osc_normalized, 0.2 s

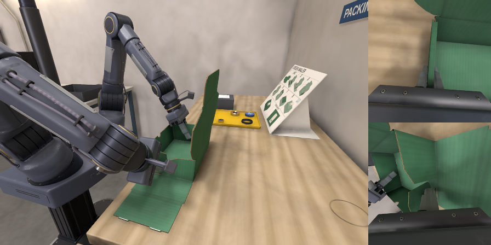R 457 -111 33, 2 71 -71, -2 -71 -71, 0. L 483 122 31, 46 -1 -89, -3 -100 0, 9. Base. Camera 664 -503 359, -28 88 -38, 95 30 -2

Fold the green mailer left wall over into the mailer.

[-0.089, 0.181, 0.003, 0.000, 0.000, 0.000, 0.99, 0.000, 0.000, 0.000, 0.000, 0.000, 0.000, 0.92, 0.000, 0.000, 0.000]
